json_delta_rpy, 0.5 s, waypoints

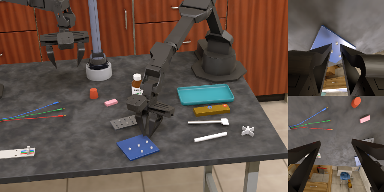R 269 -113 994, 1 -3 -100, -5 100 -3, 66. L 486 111 836, 20 -18 -96, 65 76 -1, 17. Camera 1692 -71 1690, -85 12 -51, 16 99 -3

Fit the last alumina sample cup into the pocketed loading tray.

{"right": {"position": {"x": 0.0, "y": 0.1, "z": -0.1}, "rotation": {"roll": 0.0, "pitch": 0.1, "yaw": 0.1}}, "left": {"position": {"x": 2.3, "y": 0.3, "z": -14.8}, "rotation": {"roll": 0.1, "pitch": 0.2, "yaw": 0.1}}}
